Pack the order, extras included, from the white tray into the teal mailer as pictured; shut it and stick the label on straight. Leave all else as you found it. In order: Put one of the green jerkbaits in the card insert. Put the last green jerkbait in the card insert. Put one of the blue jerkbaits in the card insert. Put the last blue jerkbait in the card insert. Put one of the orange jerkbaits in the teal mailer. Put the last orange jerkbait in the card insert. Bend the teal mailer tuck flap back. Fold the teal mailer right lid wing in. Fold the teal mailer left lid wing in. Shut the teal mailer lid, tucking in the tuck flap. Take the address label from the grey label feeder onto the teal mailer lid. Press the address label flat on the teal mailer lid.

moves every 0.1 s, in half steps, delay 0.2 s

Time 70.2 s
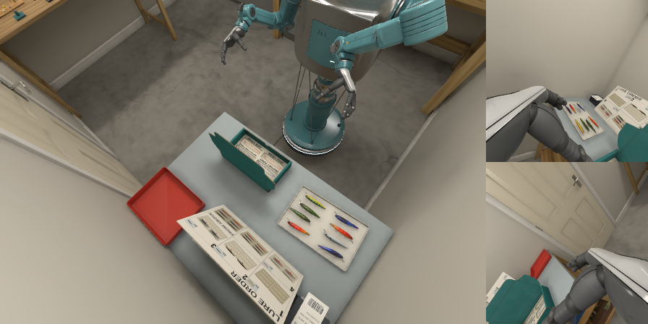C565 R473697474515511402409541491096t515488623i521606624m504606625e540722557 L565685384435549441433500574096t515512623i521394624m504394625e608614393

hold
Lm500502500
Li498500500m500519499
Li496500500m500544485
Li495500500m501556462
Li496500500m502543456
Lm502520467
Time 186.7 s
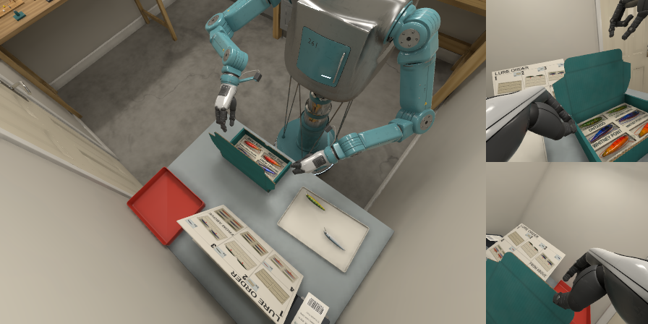C565 R475674360491588453448456427016t515525625i515569626m507543574e467666463 L527719341445580525567525570000t515459625i517449625m506457571e636699373

R511524468502512505500 L483522506500498500500t500498499i500499500m500500501
R501522481501504503500 L488514504m500500503
R499512493 L495506502i500499500
R501504498 Lm500500502
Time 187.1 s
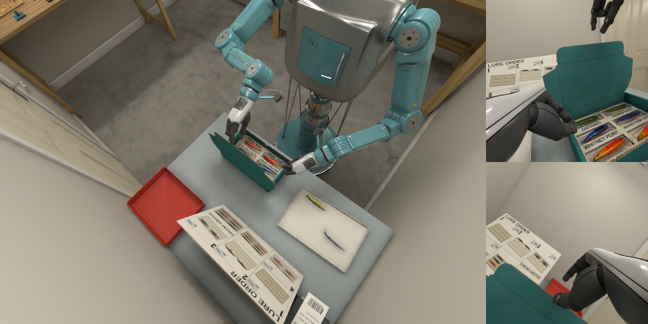C565 R479677350479588457440453435016t515525625i515569626m507543574e474667452 L522725342444579525566524571000t515461625i517450625m506457570e631701376

Lm500500502
hold
hold
hold
Li500498500
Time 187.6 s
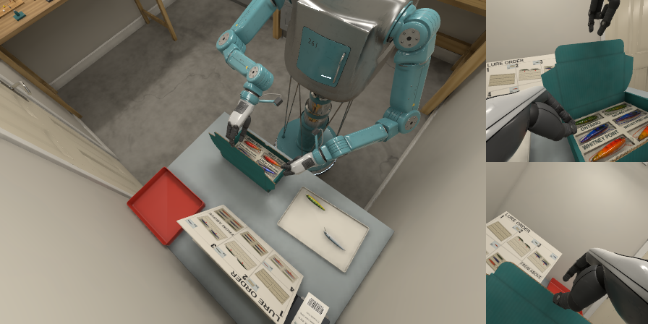C565 R479678350479588457441453435016t515525625i515569626m507543574e475667452 L521726343444579525566524571000t514461625i518450625m506457573e631701376

hold
hold
hold
hold
hold
Lt500497499
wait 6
R500504500497500501500t500502500i500498500 L500504500
R498522499493500506500 L500518500
R499542497490500509500e504524517 L498532499502500501500
R499548497487500510500 L499534497
R499542497489500511500 L501528498
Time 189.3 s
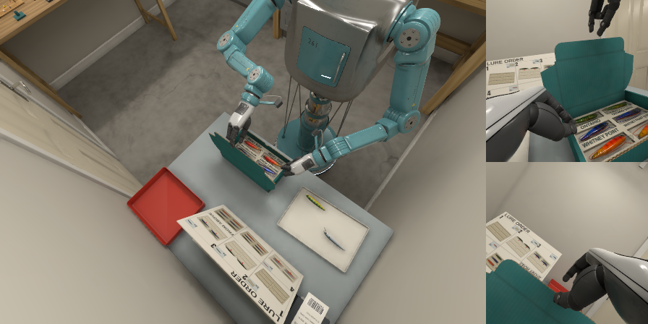C565 R479682349476585453442448437013t515527625i515567626m507543574e475670454 L521729343444579526566524572000t514461625i518450625m506457573e631701376

R498532499493500508500 L500522500500498500500
R500520500494500504500t500504500i500496500 L500516500
R498510499t500506500i500494500 Lt500493497i501503498m500500499
Rt500506500i500494500 Lt500486494i502510495m500500497
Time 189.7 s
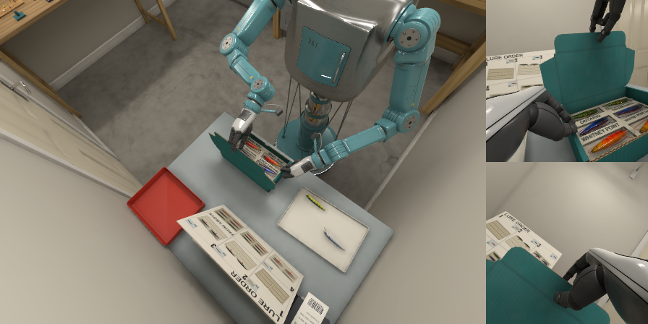C565 R479689349471580448445441440012t515527625i515566626m507543574e477675456 L521733342443578525565524572000t516460624i518449625m506457573e631702377

Rt500506500i501493500 Lt500483492i503514493
Rt500506500i501493500 Lt500479490i503517490m500500497
Rt500506500i501493500 Li500515491m500500497
Rt500506499i501493499 Lt499488495i496507496m500500497
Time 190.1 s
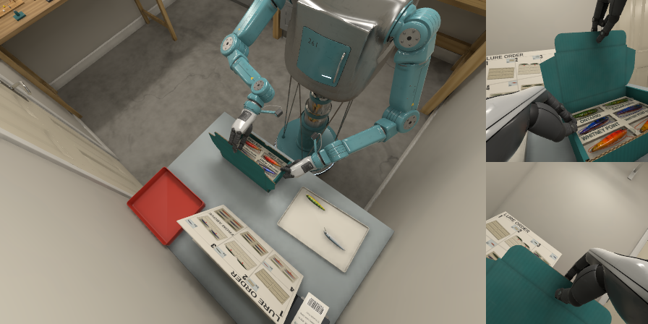C565 R478689349471580447445441441001t515535625i516558626m507543574e477675457 L521733342443578525565524572000t517459623i524453625m506457571e631702377

Rt500506498i501493498 Lt499498499i502502499m500500497
Rt501515494i502484493m500500498 Lt499502500i502499501m500500497
Rt502524489i504476488m500500497 Lm500500497
Rt503527488i505476488m500500497 Lt499494496i501509496m500499499
